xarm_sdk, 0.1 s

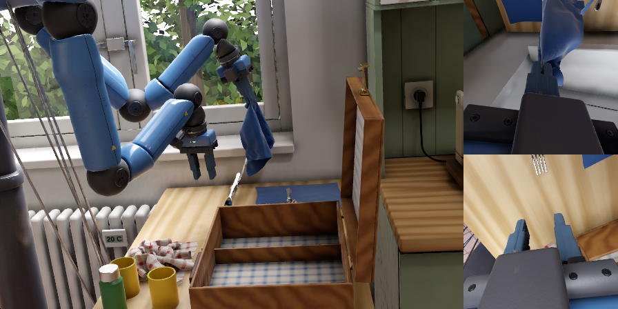R 404 -60 148, 12 6 -99, 67 -74 4, 36. L 632 71 306, 37 -9 -93, -57 77 -30, 2. Base. Camera -185 -1514 659, 41 87 -28, 89 -45 -10
right.set_servo_cartesian([404.5, -60.2, 148.0, 177.7, -7.7, 42.4])
right.set_gripper_position(326)
left.set_servo_cartesian([632.3, 71.0, 306.2, -162.1, 13.3, -139.3])
left.set_gripper_position(17)
base.move(0.0, 0.0, 0.0)

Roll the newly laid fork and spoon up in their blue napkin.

right.set_servo_cartesian([404.4, -60.2, 148.1, 177.7, -7.7, 42.4])
left.set_servo_cartesian([632.2, 70.9, 306.3, -162.0, 13.3, -139.3])
left.set_gripper_position(0)
base.move(0.0, -0.1, 0.0)
